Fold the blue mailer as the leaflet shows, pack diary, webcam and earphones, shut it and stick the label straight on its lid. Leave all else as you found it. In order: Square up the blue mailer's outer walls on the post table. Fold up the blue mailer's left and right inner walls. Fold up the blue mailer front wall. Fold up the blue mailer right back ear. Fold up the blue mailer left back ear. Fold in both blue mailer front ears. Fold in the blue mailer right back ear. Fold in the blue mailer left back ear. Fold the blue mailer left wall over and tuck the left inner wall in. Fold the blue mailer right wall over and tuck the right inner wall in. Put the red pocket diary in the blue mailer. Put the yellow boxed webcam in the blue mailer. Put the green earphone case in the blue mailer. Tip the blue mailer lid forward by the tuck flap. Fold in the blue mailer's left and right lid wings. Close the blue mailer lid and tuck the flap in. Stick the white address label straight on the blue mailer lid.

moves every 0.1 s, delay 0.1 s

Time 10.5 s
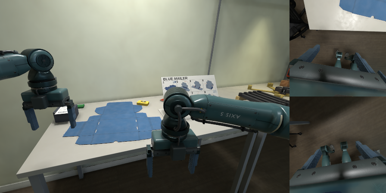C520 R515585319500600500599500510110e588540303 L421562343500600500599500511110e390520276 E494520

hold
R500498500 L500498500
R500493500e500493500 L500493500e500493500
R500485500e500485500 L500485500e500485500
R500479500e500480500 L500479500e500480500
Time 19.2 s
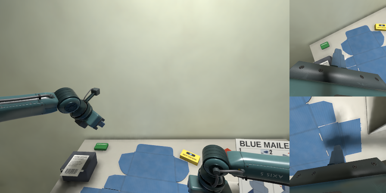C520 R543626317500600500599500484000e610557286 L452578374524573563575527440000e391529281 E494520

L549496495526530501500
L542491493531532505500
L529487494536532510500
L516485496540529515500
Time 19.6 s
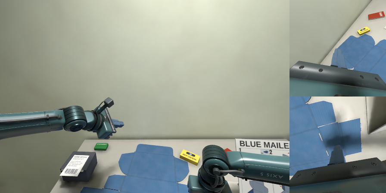C520 R543626317500600500599500484000e610557286 L473577373553548570541557429000e391534283 E494520

L508486496542527519500
L506489492543526521500
L511491484544526522500
L517494476544528523500
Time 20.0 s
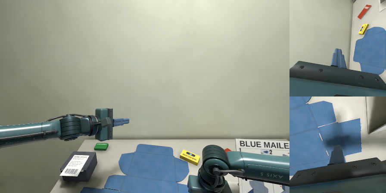C520 R543626317500600500599500484000e610557286 L478571371571525566500593464000e388539281 E494520

L520498469544529523500
L521503464545530523500
L518509462544530522500e501509502
L514515462543531522500e501509502
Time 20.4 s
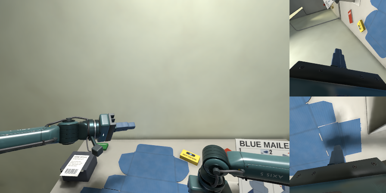C520 R543626317500600500599500484000e610557286 L487570357590517540464581546000e388542281 E494520

L508522462542531521500
L502527464540532520500
L496530467538532520500e502505502
L490533472536532519500e501506501
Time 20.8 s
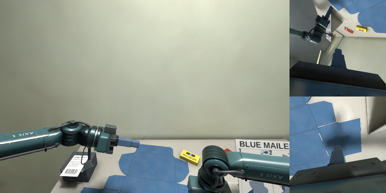C520 R543626317500600500599500484000e610558286 L491579340594532510483523596000e388546282 E494520

L485536477534532519500e502505502
L480535482531531518500e502504502
L476534486528530518500e501505502
L473532491526530518500e501506502
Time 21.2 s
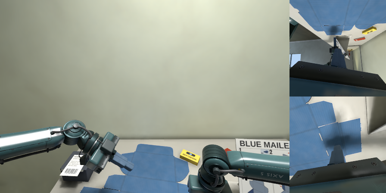C520 R543626317500600500599500484000e610557286 L485594330580559490531473591000e389547282 E494520

L471529495523529518500e501503502
L470527499520527518500e501503502
Re500500500 L470523502518525517500e502503501
Re500499500 L471520503515524516500e502504501
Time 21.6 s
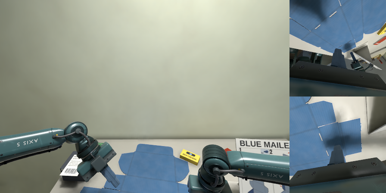C520 R543625317500600500599500484000e610557286 L472607327554583485574461555000e389549283 E494520

L473517504513522516500e503504502
L476513505511520515500e504503503
L479510505509518514500e504503503
L482508505508516512500e503504502
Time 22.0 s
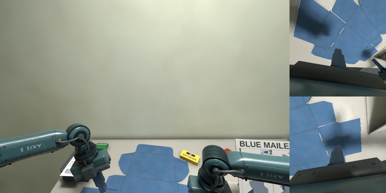C520 R543626317500600500599500484000e610558286 L460615328528595489595474518000e390552283 E494520

L485506505507514511500e501502501
Re500501500 L487505505506511510500e502501502
L489503505505510508500e503502502
L492501504504508506500e503501502
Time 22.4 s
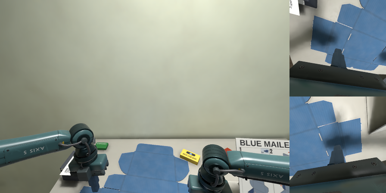C520 R543626316500600500599500484000e610557286 L453618331509599495599491495000e391552284 E494520

L494502502503506505500e500502500
L495501502502504504500e501501501
L497500502501502503500e500501500
hold
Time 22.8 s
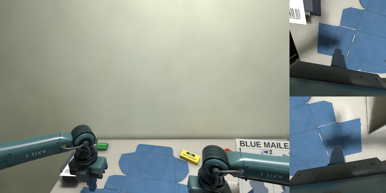C520 R543626317500600500599500484000e610557286 L450619332502600499599498485000e391553284 E494520

L500500500
L500500500500500500500
hold
E500501
E503515
E509541
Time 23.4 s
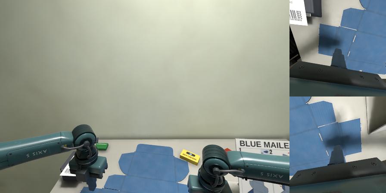C520 R543626317500600500599500484000e610557286 L449618332500600500599500484000e392553285 E494520

E516570
E520586
E518579
E512553
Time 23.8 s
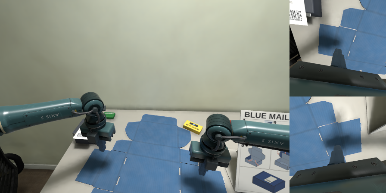C534 R548620315500600500598500478000e614551281 L455612336500600500598500478000e395547291 E498533

hold
hold
hold
hold
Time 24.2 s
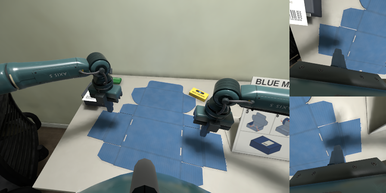C544 R552615315500600500597500474000e616546277 L460608339500600500597500474000e398543297 E500544

hold
hold
R500505499 L500506499
R500511497 L500514497
R501517495 L500522496
